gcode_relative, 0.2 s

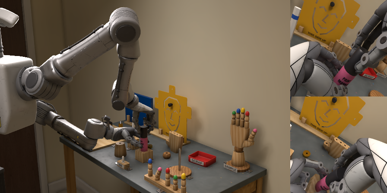R 422 -461 961, 0 0 -100, 86 -51 0, 22, tips 15 30 134, 26 68 135, 5 68 135, -11 43 66. L 422 -455 894, -8 -90 -42, -100 8 0, 24, tips 15 -30 133, 27 -70 135, 10 -71 135, -10 -43 66. Base. Camera -908 -1233 1521, 84 48 -25, 49 -87 -2

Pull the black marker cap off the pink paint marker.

T1 G91 G1 X0.0 Y0.2 Z7.4 A0.0 B0.0 C0.0 S6.8
T1 M100 (thumb) -0.8 -0.6 1.0
T1 M100 (ring) 0.0 1.1 -2.7
T2 G91 G1 X0.0 Y0.0 Z0.0 A0.0 B0.0 C0.0 S9.6
T2 M100 (ring) 0.0 -1.0 -1.9
